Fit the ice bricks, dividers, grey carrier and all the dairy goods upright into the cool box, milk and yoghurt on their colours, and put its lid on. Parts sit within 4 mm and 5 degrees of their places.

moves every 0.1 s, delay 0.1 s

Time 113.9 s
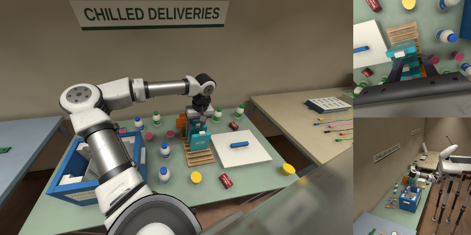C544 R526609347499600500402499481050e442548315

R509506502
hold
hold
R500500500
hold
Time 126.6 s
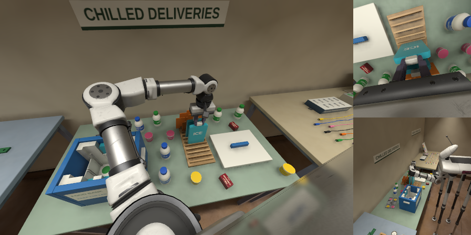C544 R530613359500600500402500482030e448550320

R478460487500495500500e480494484
R466459481500491500500
R458460477500483500500
R455462475500476500500e466483459
R455465474500470500500e466495462
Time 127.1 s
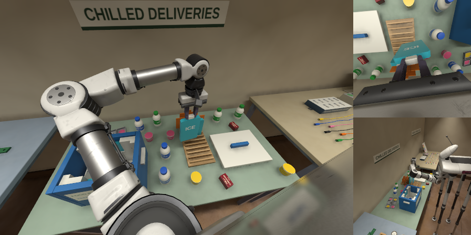C544 R514593350500600500407500464030e437544309

R454468474499467500500e468496459
R453470474499465500500
R453471474500465500500
R453471474500465501500
R453472474500465501500
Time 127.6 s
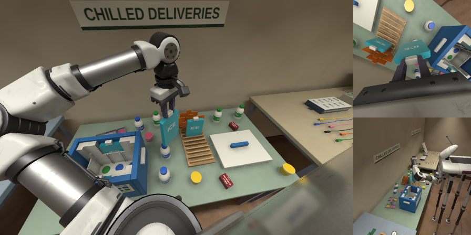C544 R490576336501600500444501417030e421538285

R454473474500465500500
R454474474500466500500
R456480475500469500500
R458487476500474500500e496497451
R459494477500481500500e496504455
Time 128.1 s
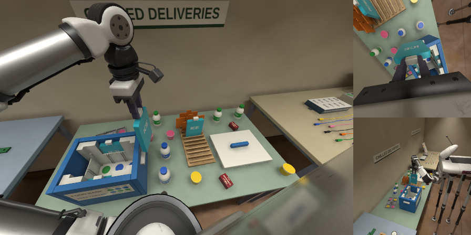C544 R466564323500600500500500400030e415533256

R461498478499487500500e495509462
R471503484499493500500
R484505491
R493504496
hold
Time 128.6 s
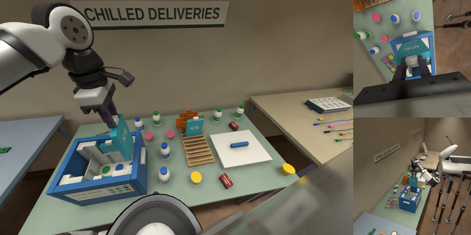C544 R451565314500600500516500401030e413537239

R499500500
hold
hold
hold
R501505500
R501512500501500500500
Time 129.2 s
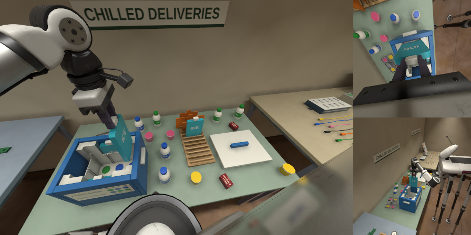C544 R451566314500600500516500401030e412538238

R500516500
R500516500
R501519500
R501523500
R502532500
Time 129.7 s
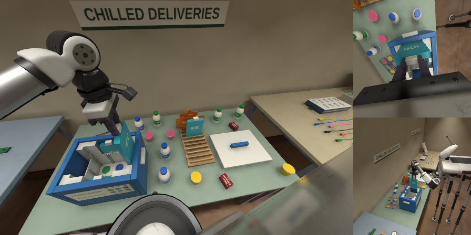C544 R451575314500600500516500401030e411542237

R503539501
R502536500e496513498
R501527500
R500520500
R500518500
